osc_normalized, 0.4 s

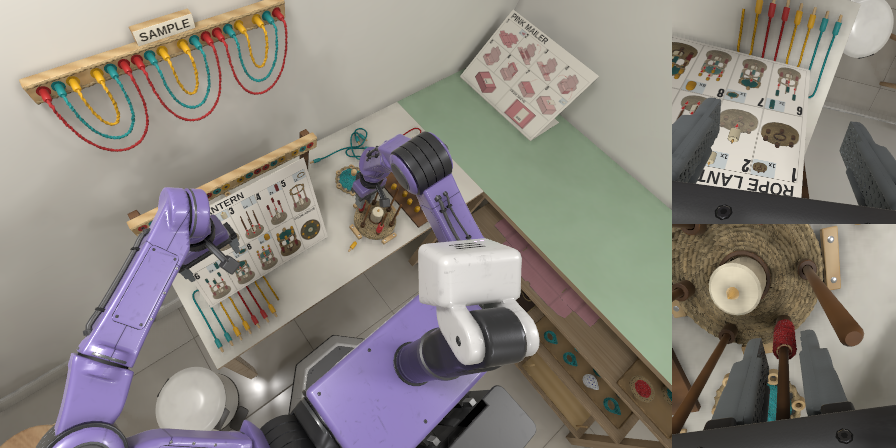R 463 -327 93, 0 0 -100, 6 100 0, 27. L 452 165 366, 0 0 -100, 0 100 0, 94. Base. Camera 121 182 1096, 30 -34 -89, -62 -78 9

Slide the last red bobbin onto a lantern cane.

[0.002, -0.001, 0.254, 0.000, 0.000, 0.000, 0.42, 0.000, 0.000, 0.000, 0.000, 0.000, 0.000, -1.00, 0.000, 0.000, 0.000]
